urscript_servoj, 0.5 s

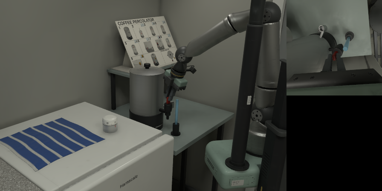R joints -26 2 28 125 -9 36 -58, 311 333 190, 25 20 -95, -84 -45 -32, 12. Torso joints 395. Base. Camera -1017 660 686, 93 -14 -34, -15 -99 1
servoj([-0.4564, 0.0295, 0.4801, 2.1803, -0.1633, 0.6243, -1.0185])
rq_move(227)
set_torso([0.395])
set_base([0.000, 0.000, 0.0000])

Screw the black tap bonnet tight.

servoj([-0.4828, 0.0269, 0.4476, 2.1847, -0.1437, 0.6086, 0.0740])
rq_move(236)
set_base([0.000, 0.000, 0.0002])
